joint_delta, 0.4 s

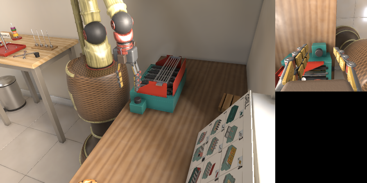R joints 83 -10 33 112 1 43 50, 84 -406 974, 1 -1 -100, -73 68 -1, 70. Torso joints 181. Base. Camera -136 -1169 1458, 27 79 -55, 93 -36 -6

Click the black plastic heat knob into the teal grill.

R542513483473494533463515 B500500500
